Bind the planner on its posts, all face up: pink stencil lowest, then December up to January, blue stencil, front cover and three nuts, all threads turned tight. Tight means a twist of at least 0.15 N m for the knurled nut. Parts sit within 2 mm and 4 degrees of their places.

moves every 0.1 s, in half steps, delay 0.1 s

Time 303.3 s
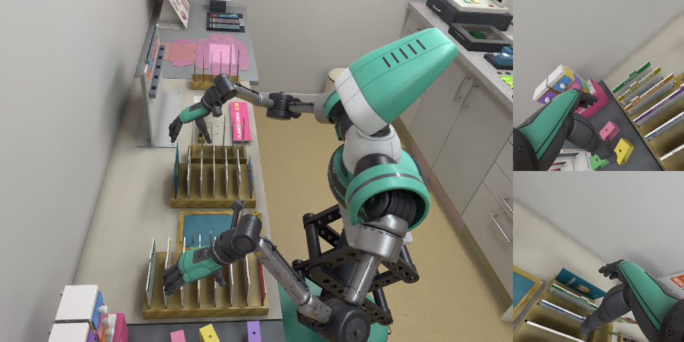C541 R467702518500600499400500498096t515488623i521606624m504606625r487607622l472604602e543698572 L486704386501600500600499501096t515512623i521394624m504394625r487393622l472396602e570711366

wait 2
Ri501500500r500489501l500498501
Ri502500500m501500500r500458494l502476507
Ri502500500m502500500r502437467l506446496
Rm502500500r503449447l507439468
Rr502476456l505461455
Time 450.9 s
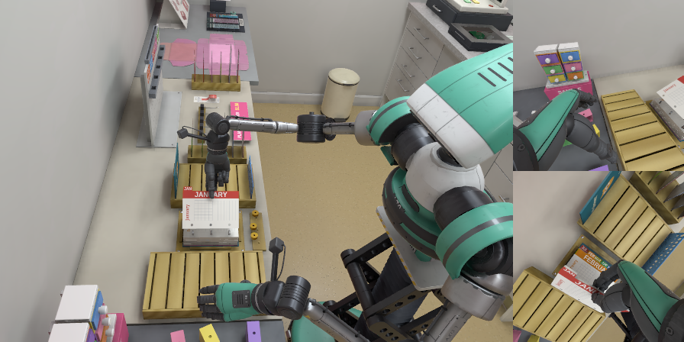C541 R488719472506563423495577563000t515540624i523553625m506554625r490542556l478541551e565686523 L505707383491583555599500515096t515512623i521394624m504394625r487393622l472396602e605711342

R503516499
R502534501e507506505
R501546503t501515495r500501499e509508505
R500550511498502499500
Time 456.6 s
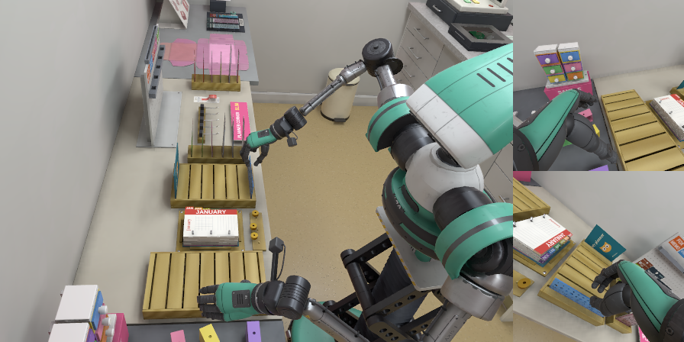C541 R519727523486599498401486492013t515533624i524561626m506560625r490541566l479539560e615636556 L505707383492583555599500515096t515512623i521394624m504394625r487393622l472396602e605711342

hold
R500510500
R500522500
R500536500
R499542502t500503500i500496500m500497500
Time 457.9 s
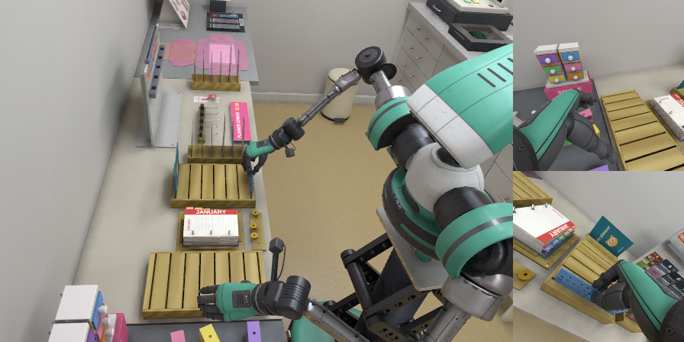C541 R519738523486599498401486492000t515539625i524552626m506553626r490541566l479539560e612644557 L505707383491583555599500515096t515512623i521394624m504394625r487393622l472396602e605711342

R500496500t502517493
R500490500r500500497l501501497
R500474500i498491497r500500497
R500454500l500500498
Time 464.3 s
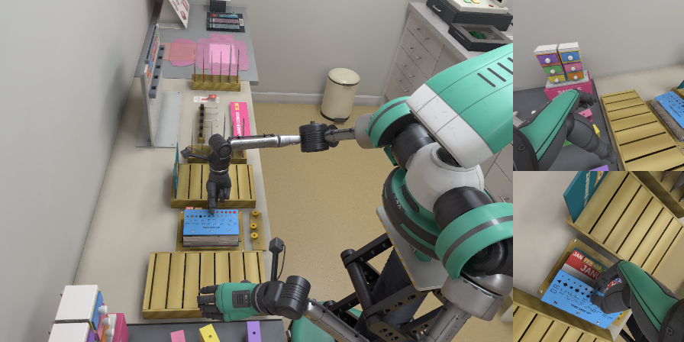C541 R489737474500575434498566575004t515536624i524555626m507556625r490543556l478541551e567693521 L505707383492583555599500515096t515512623i521394624m504394625r487393622l472396602e605711342

R499488515526480510500m500504500r500499504l500499504
R499482508519470512500t500499500r500499507l501499504
R499464502514466514500i500500499m499501500l501499506
R500444500512466513500r500499505e499474521
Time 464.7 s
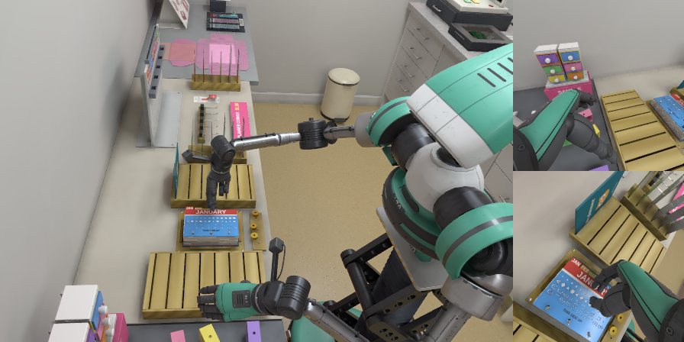C541 R488734478504586449479550584014t515532624i524561626m507561625r490541562l478540555e567690523 L505707383492583555599500515096t515512623i521394624m504394625r487393622l472396602e605711342

R500430500512466513500r500500502l501500504e495468519
R497426501512466513500r500500502
R486434514512466513500r500500501
R471448532512466513500
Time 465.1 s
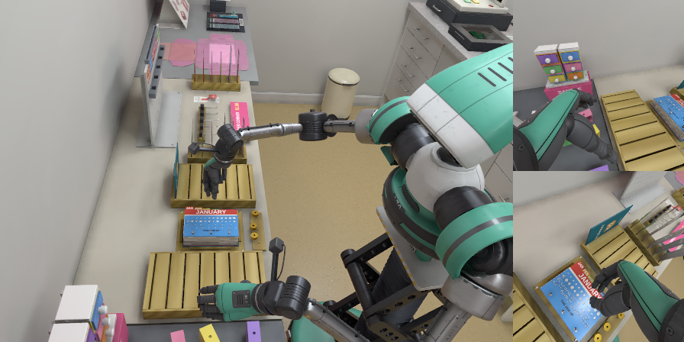C541 R488719478506591459452539579013t515532624i524561625m506561625r490540566l479539559e566683527 L505707383491583555599500515096t515512623i521394624m504394625r487393622l472396602e605711342

R452468554512466513500
R440486569512466513500
R435496576512466513500
R432500577512466513500
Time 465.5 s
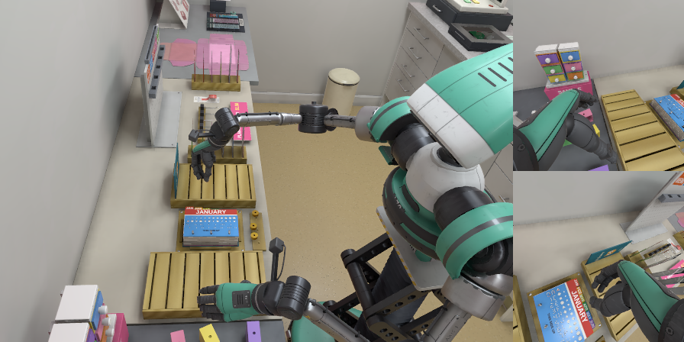C541 R477714491507595469430526566013t515532624i524561625m506561625r490540566l479539560e566679529 L505707383491583555599500515096t515512623i521394624m504394625r487393622l472396602e605711342

R432498579512468513500
R434498578511468515500
R437500575513466516500
R442500568513466516500
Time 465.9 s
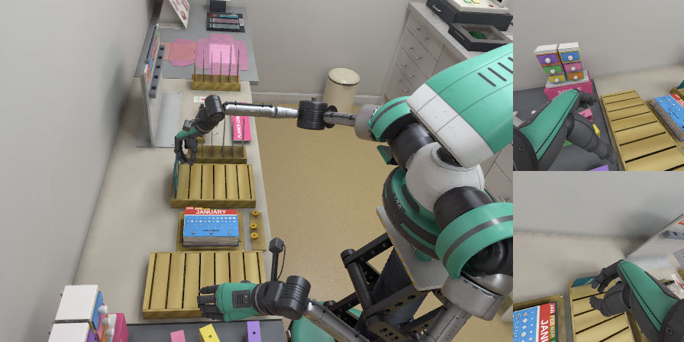C541 R462714509504598480413514548013t515532624i524561625m506561625r490540566l479539560e564676528 L505707383491583555599500515096t515512623i521394624m504394625r487393622l472396602e605711342

R458500548513466516500
R475500527513466516500
R491502512511468515500e514500518
R499500502511468515500e519500524
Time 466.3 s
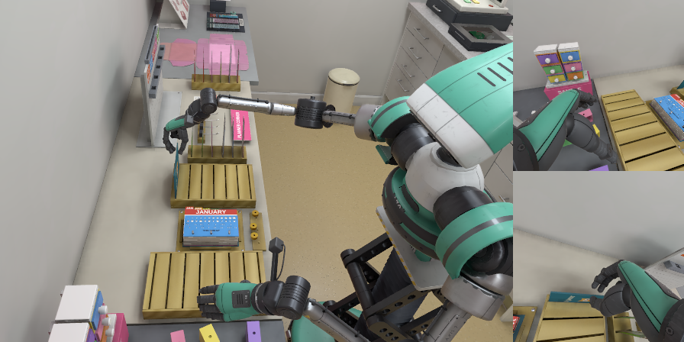C541 R454714518497599490403500524013t515532624i524561625m506561625r490540566l479539560e564675529 L505707383492583555599500515096t515512623i521394624m504394625r487393622l472396602e605711342

R503500499511466515500
R503500499512466513500
R503500499509474510500
R501500498505480508500
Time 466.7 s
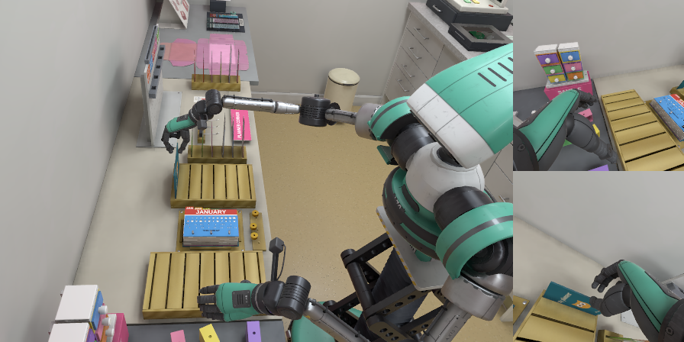C541 R454714518489599498401489499013t515532624i524561625m506561625r490540566l479539560e567676533 L505707383492583555599500515096t515512623i521394624m504394625r487393622l472396602e605711342

R500500500
R500498500502498501500
hold
R501500498500500500500
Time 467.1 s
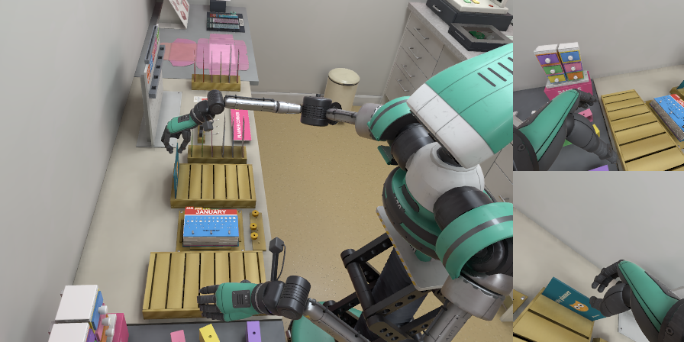C541 R454714518486599499401486493013t515532624i524561625m506561625r490540566l479539560e568676533 L505707383491583555599500515096t515512623i521394624m504394625r487393622l472396602e605711342

hold
hold
R500510500
R499522502
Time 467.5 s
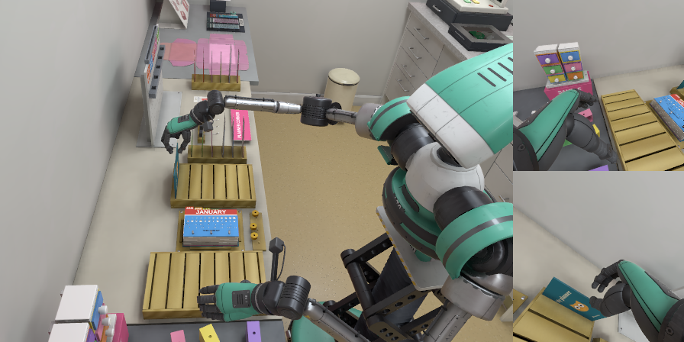C541 R454715518486599499401486493013t515532624i524561625m506561625r490540566l479539560e568676533 L505707383491583555599500515096t515512623i521394624m504394625r487393622l472396602e605711342

R499536502
R501544503t500503500i500498500m500498500
R502538501t500505500i500496500m500495500
R502528501t500505500
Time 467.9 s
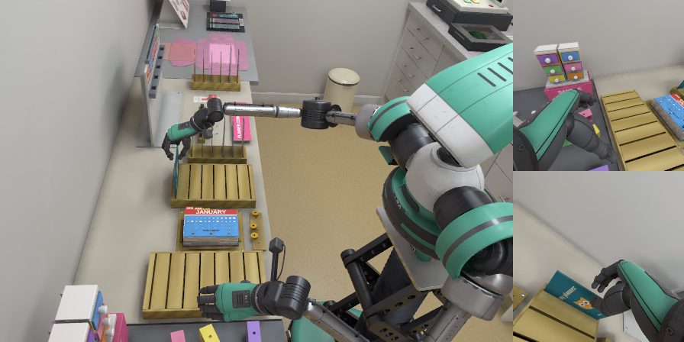C541 R454722518486599499401486493011t515534624i524560625m506560625r490540566l479539560e568678532 L505707383492583555599500515096t515512623i521394624m504394625r487393622l472396602e605711342

R500514500t500505500i500496500m500495500
R500504500t500505500i500496500m500495500
Rt500505500i500496500m500495500
Rt500500499i500495500m500500499
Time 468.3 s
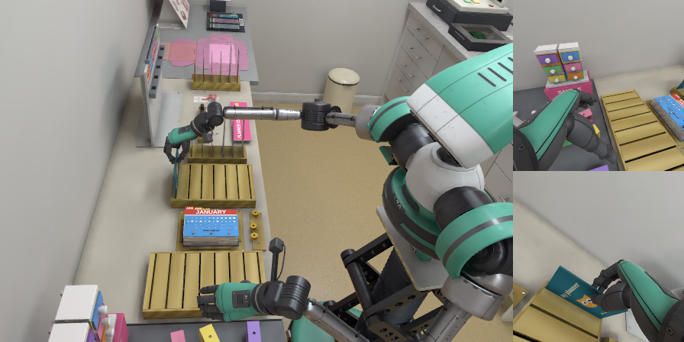C541 R454725519486599499401486493001t515539625i524555625m506555626r490540566l479539560e568679532 L505707383491583555599500515096t515512623i521394624m504394625r487393622l472396602e605711342

Rt500506498i499499499m500498498
Rt501513495i498497498m500495497r500500497l500500498
R500498500t502519493i498495497m499492497
R500490500t502518493i498493497r500500497l501500497
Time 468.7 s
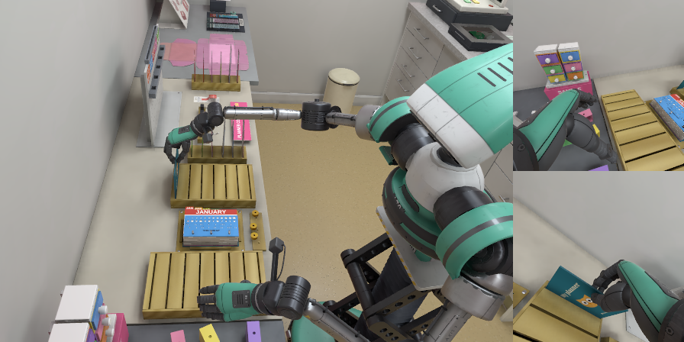C541 R454725519486599499401486493000t515540624i523554625m506554625r490540564l479539558e568679532 L505707383492583555599500515096t515512623i521394624m504394625r487393622l472396602e605711342

R500472500i498492497m499491496r500500497
R500452500r500500497l501500498
R500432500r500500497l500500498
R502416501497504497500r500500497l500500498
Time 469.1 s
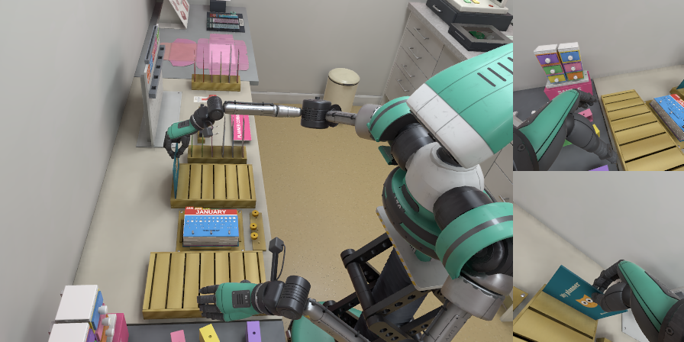C541 R454716519486599499401486493000t515541624i523554625m506554625r490540561l479539555e568677533 L505707383492583555599500515096t515512623i521394624m504394625r487393622l472396602e605711342

R500408500492512493500
R500410500490518488500r500501497l500501498
R501420496487524482500
R506434489484528481500
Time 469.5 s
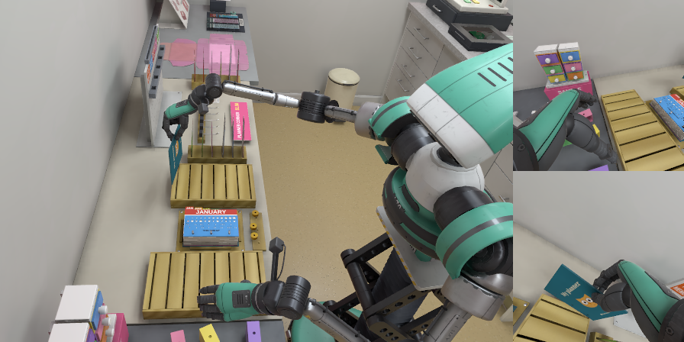C541 R454697518494600493400495506000t515541624i523554625m506553625r490541558l479540553e563670530 L505707383491583555599500515096t515512623i521394624m504394625r487393622l472396602e605711342

R521458474482528480500r500501498l500501498e486474491
R538480457483528478500
R548492446484528479500
R551498438484528479500r499502499
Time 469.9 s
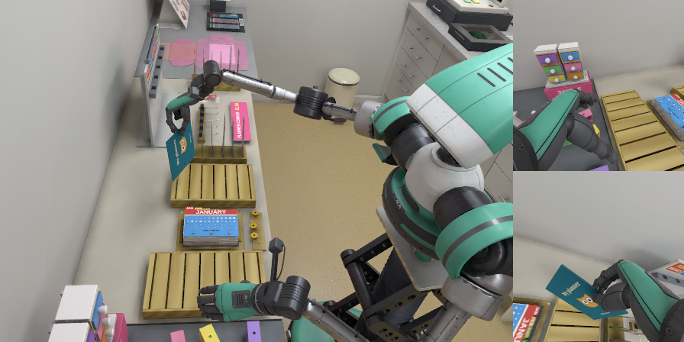C541 R462691509506598479404512527000t515541624i523554625m506553625r490542556l478541551e562667530 L505707383492583555599500515096t515512623i521394624m504394625r487393622l472396602e605711342

R552502436483528478500
R555502435482528480500
R555502435483528478500
R555502435483528478500
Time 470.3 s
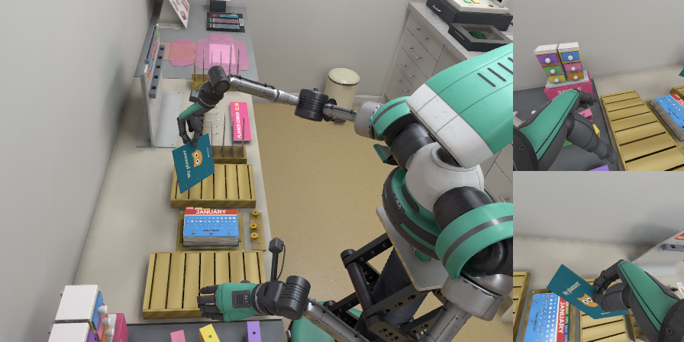C541 R473691495514592465415530544000t515541624i523554625m506553625r490543556l478541551e563669530 L505707383492583555599500515096t515512623i521394624m504394625r487393622l472396602e605711342

R555502435483528478500
R554502437483528478500
R546502447482528480500
R535502460482528480500
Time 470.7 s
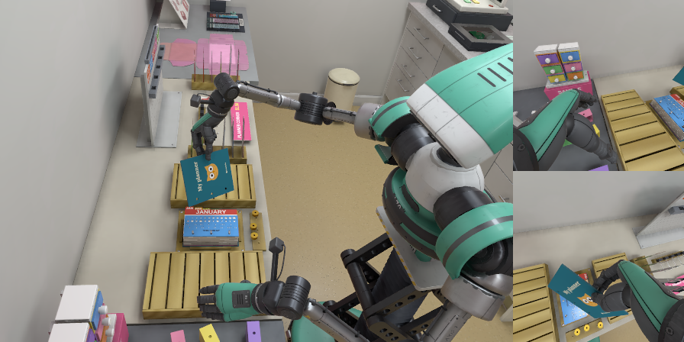C541 R484691482518586452430546555000t515540624i523554625m506553625r490543556l478541551e563672529 L505707383492583555599500515096t515512623i521394624m504394625r487393622l472396602e605711342

R520502480483528478500
R508504495483526478500e496500494
R502510501482528480500
R501522503482528480500
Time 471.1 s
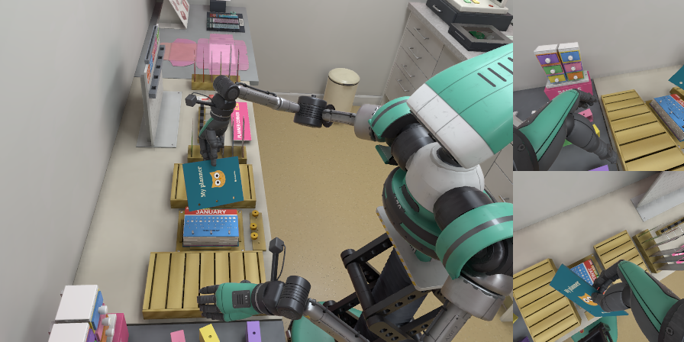C541 R487691478518575437451563560000t515540624i523554625m506553625r490543556l478541551e562673527 L505707383492583555599500515096t515512623i521394624m504394625r487393622l472396602e605711342

R501546503483528478500t501517494m500493497
R501568503483528478500
R501582503482528480500
R501588503484528481500
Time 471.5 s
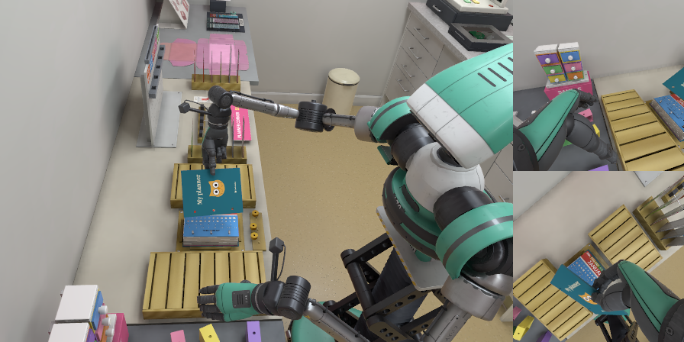C541 R487705478513561422478578558000t515540624i523554625m507553625r490543556l478541551e565680527 L505707383492583555599500515096t515512623i521394624m504394625r487393622l472396602e605711342

R501576503485524484500
R504558501488520487500
R504534501493514491500
R500514500
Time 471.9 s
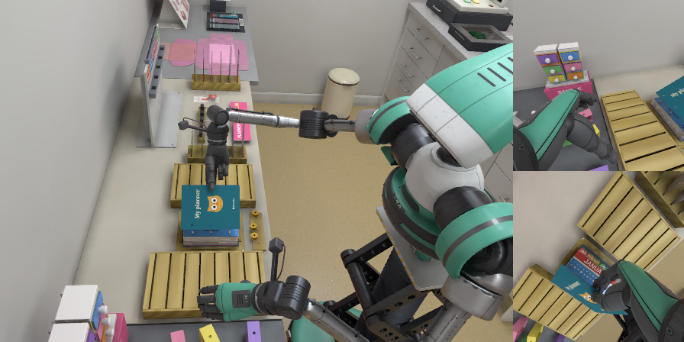C541 R488718478507553415496585553000t515540625i523554625m507553625r490543556l478541551e567686527 L505707383492583555599500515096t515512623i521394624m504394625r487393622l472396602e605711342

R500502500
hold
hold
hold
R500510500499498502500
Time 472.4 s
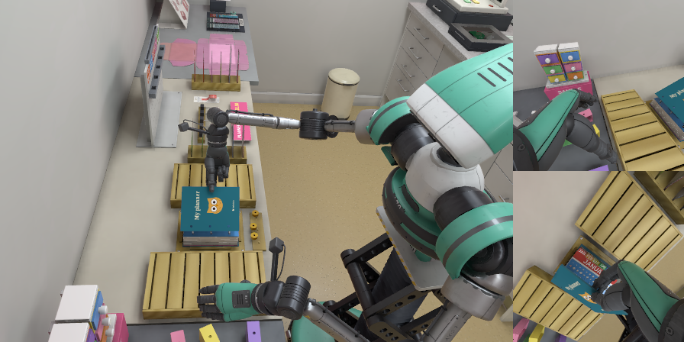C541 R487719478507553415496585553000t515540625i523554625m507553625r490543556l478541551e567686527 L505707383492583555599500515096t515512623i521394624m504394625r487393622l472396602e605711342

R500522500499496504500
R500540504500494504500
R502550511500494504500
R501546513499496504500
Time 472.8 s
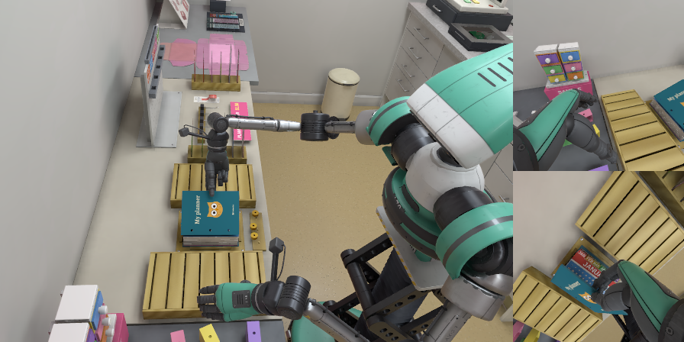C541 R488726479509553416491585552000t515540625i523554625m507553625r490543556l478541551e569688527 L505707383492583555599500515096t515512623i521394624m504394625r487393622l472396602e605711342

R499538515499498502500
R498532510
R500530506
R500522504t500516493i499493497m499492495
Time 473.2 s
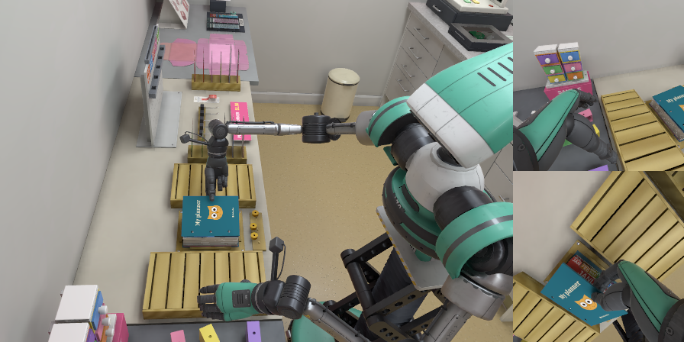C541 R487734483509553416490585552000t515541624i523555625m507554626r490543556l478541551e570690527 L505707383491583555599500515096t515512623i521394624m504394625r487393622l472396602e605711342

R499514502
R500506500
hold
hold
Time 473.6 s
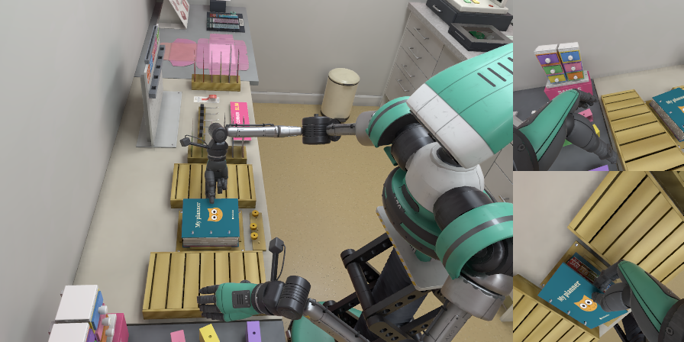C541 R487736483509553416490585552000t515541624i523555625m507554625r490543556l478541551e570690526 L505707383491583555599500515096t515512623i521394624m504394625r487393622l472396602e605711342

R497500507
R495500513
R495498513
R496498511
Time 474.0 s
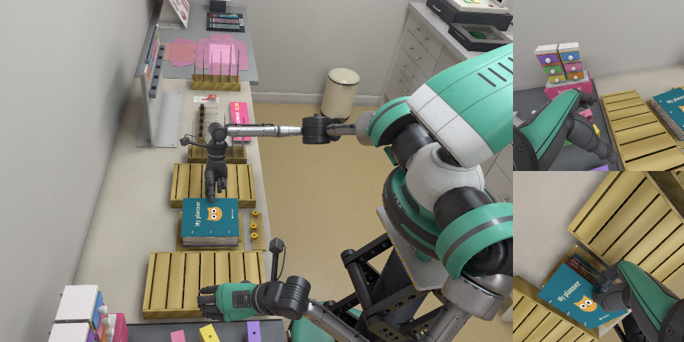C541 R487736484509553416490585552000t515541624i523555625m507554625r490543556l478541551e570690526 L505707383491583555599500515096t515512623i521394624m504394625r487393622l472396602e605711342

R496500511
R496504509
Rt501515494i499492497m498490495
hold
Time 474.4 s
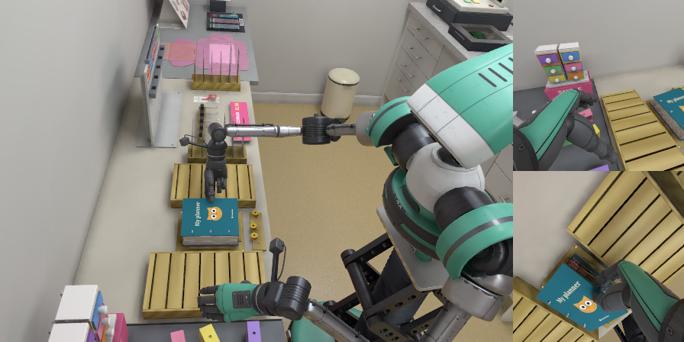C541 R487737484509553415490585552000t515541624i523555625m507554625r490543556l478541551e570690526 L505707383491583555599500515096t515512623i521394624m504394625r487393622l472396602e605711342

hold
R498498510m500492496
R498498512
hold
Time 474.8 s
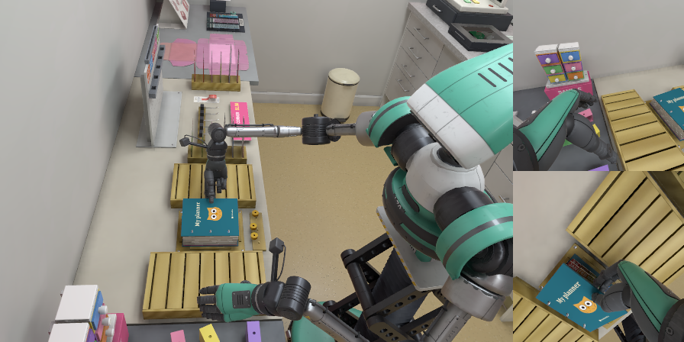C541 R487737484509553415490585552000t514540624i524555625m506554625r490543556l478541551e570690526 L505707383491583555599500515096t515512623i521394624m504394625r487393622l472396602e605711342

hold
hold
R496496509
R496496511
hold
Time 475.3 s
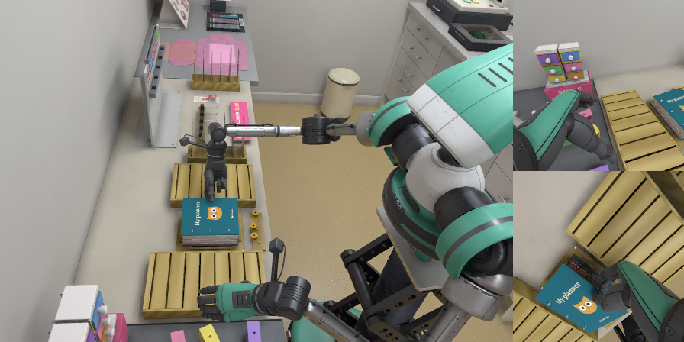C541 R487737485509553415490585552000t514540624i524555625m506554625r490543556l478541551e570690526 L505707383491583555599500515096t515512623i521394624m504394625r487393622l472396602e605711342

hold
Rt502516494m499491495
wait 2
R495498507
R494498504
hold
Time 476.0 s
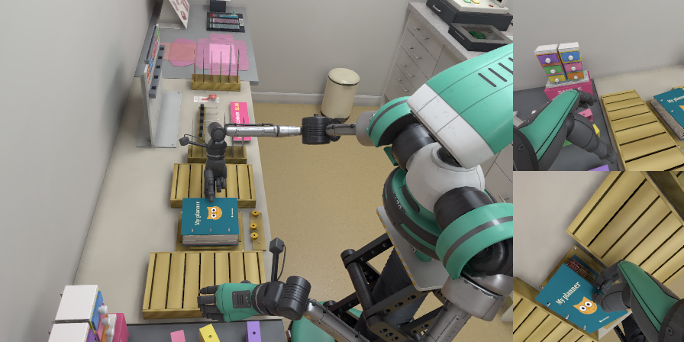C541 R486737485509553415490585552000t514540624i524555625m505554625r490543556l478541551e569690526 L505707383491583555599500515096t515512623i521394624m504394625r487393622l472396602e605711342

hold
hold
R497498507
R500498506
hold
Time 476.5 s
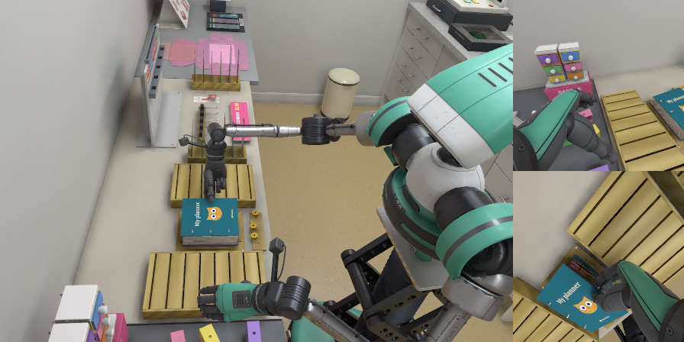C541 R486737484509553416490585552000t514540624i524554625m505554625r490543556l478541551e570690526 L505707383491583555599500515096t515512623i521394624m504394625r487393622l472396602e605711342

R497498507t503516494m500492496
R497498507
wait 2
R499498508
R502498507
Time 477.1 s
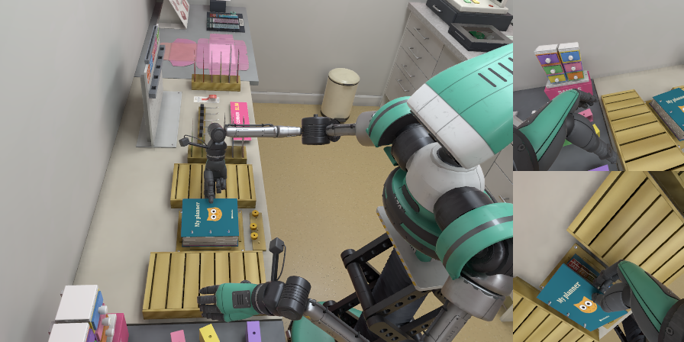C541 R486737484509553416490585552000t514540624i524554625m505554625r490543556l478541551e570690526 L505707383491583555599500515096t515512623i521394624m504394625r487393622l472396602e605711342

hold
hold
R501498509
Re501492509
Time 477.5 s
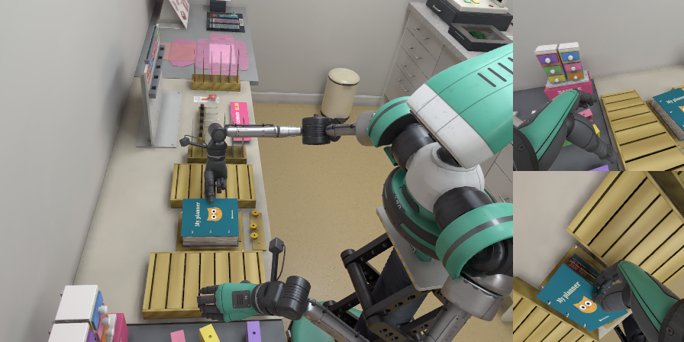C541 R487737484509553416490585552000t515540624i524555625m505554625r490543556l478541551e570690526 L505707383492583555599500515096t515512623i521394624m504394625r487393622l472396602e605711342

R501496509
R501496509
hold
hold
R500498511
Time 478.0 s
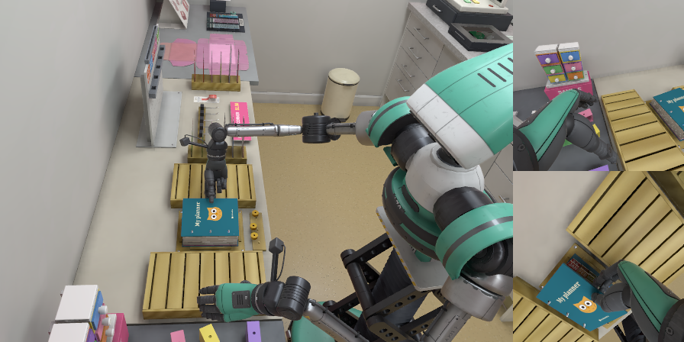C541 R487737484509553415490585552000t515540624i524555625m505554625r490543556l478541551e570689527 L505707383492583555599500515096t515512623i521394624m504394625r487393622l472396602e605711342

R499498513
hold
hold
hold
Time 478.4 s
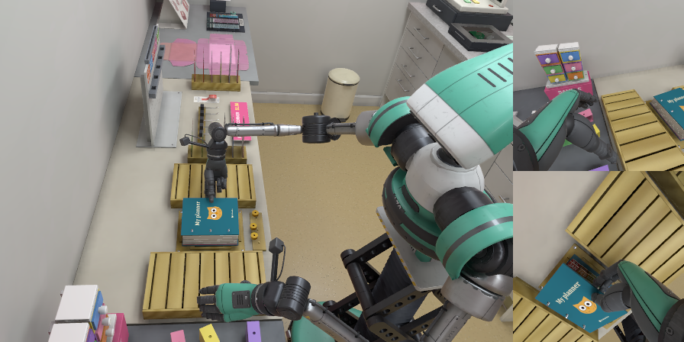C541 R487737485509553415490585552000t515540624i524555625m505554626r490543556l478541551e570689527 L505707383491583555599500515096t515512623i521394624m504394625r487393622l472396602e605711342

R498500510
R498500512
R498498512
hold
hold
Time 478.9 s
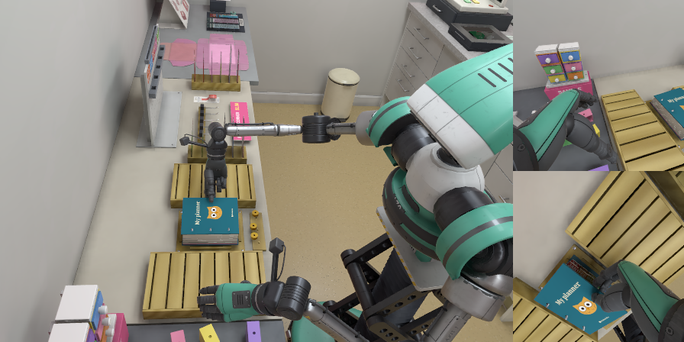C541 R487737485509553415490585552000t515540624i524555625m505554626r490543556l478541551e570689527 L505707383491583555599500515096t515512623i521394624m504394625r487393622l472396602e605711342

Ri498491496
hold
R495498507
R493498506
R493498506
hold
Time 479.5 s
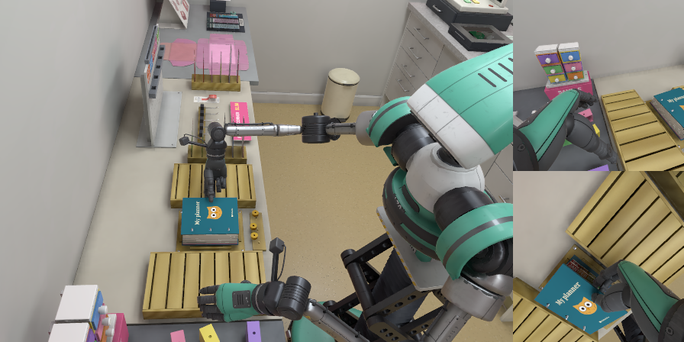C541 R486737485509553415490585552000t514540624i524554625m505553625r490543556l478541551e569689526 L505707383491583555599500515096t515512623i521394624m504394625r487393622l472396602e605711342

hold
R496498505
R495498502
R495498502
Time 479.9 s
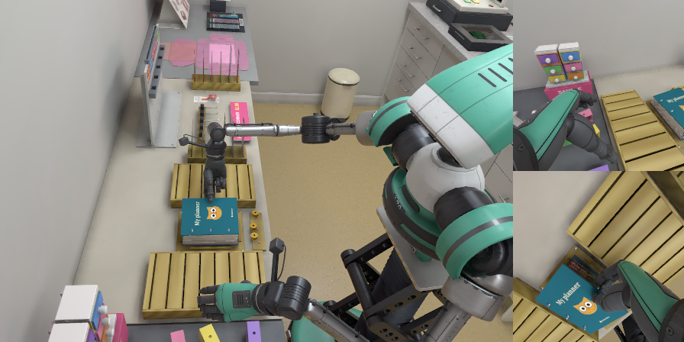C541 R486737484509553415490585552000t514540624i524554625m505553625r490543556l478541551e569689526 L505707383491583555599500515096t515512623i521394624m504394625r487393622l472396602e605711342

hold
Rt504516494m500492495
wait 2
R500496504
R503496503
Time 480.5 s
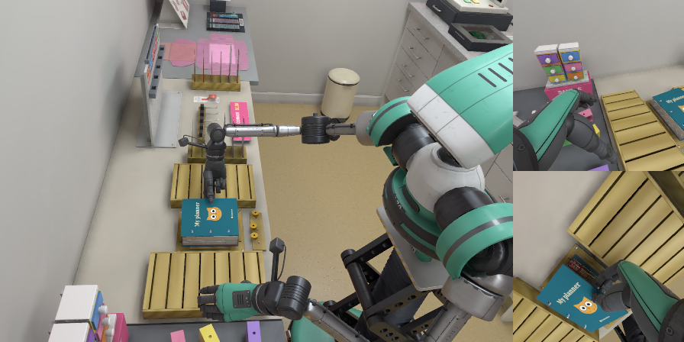C541 R486737484509553416490585552000t515540624i524554625m505553625r490543556l478541551e569689526 L505707383491583555599500515096t515512623i521394624m504394625r487393622l472396602e605711342

R502498505
hold
hold
R504498506
R505498508
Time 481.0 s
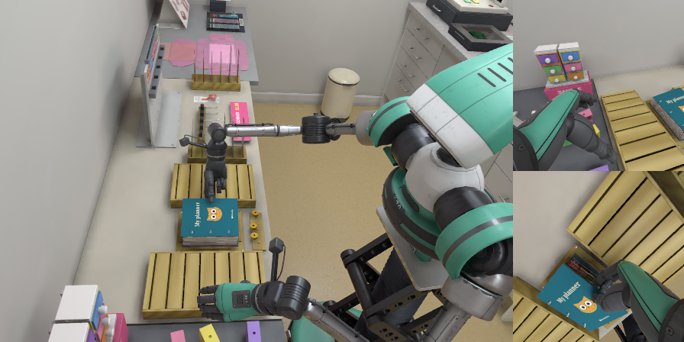C541 R487737484509553416490585552000t515540624i524554625m505553625r490543556l478541551e570690527 L505707383491583555599500515096t515512623i521394624m504394625r487393622l472396602e605711342

R505500508
hold
hold
hold
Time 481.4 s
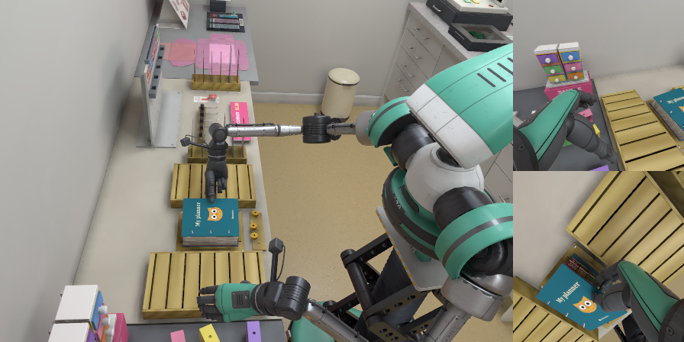C541 R487737484509553415490585552000t515540624i525554625m505553625r490543556l478541551e571690527 L505707383492583555599500515096t515512623i521394624m504394625r487393622l472396602e605711342

R499498504t501508498i498496499m500496498
R498498499t499500500i500499500m500499500
R500498500503500499500t500499500i500501500m500501500
R499498502506500500500t501499500i501502500m500502500
R499496508519500501500t501498499i500502499m500502499
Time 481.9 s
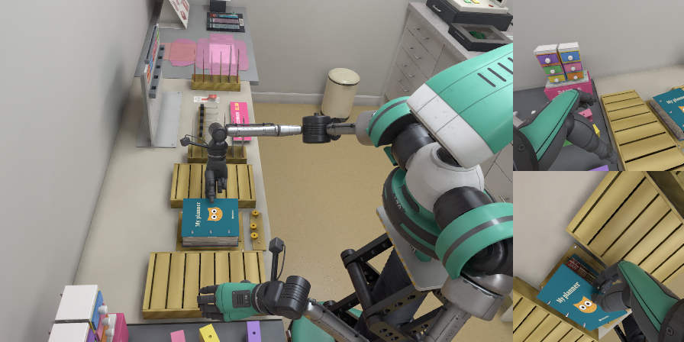C541 R487737484509554416490584553002t515538625i525555625m505555626r490543556l478541551e570689527 L505707383492583555599500515096t515512623i521394624m504394625r487393622l472396602e605711342

R499492513531500503500t500498500i500503500m500503500
R498490516534494506500t500496500i500505500m500505500r500498504l500500502
R499490519531488509500i499504500m501504500l500499503
R499484515521478512500t500497500i499502500r500498507l501498506
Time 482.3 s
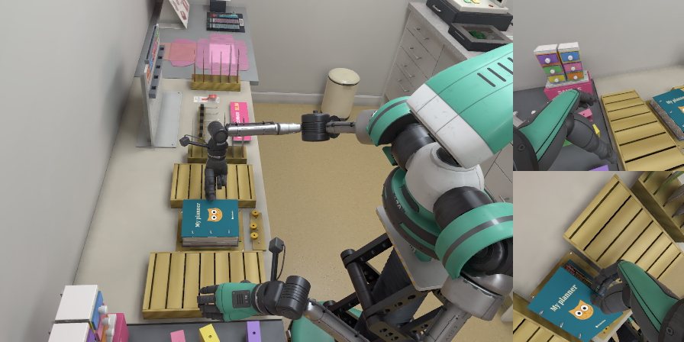C541 R487736487509569428487573568008t515536624i525559625m505558625r490543556l478541551e569687527 L505707383492583555599500515096t515512623i521394624m504394625r487393622l472396602e605711342

R498480510510468512500t500498500i499501500m501502500r500500504
R499484504506464513500t500493500i500506501m500507500r500500504l500500503
R501490498503464514500t500492500i500508500m500508500l500500502
R507496492503464514500r500500502
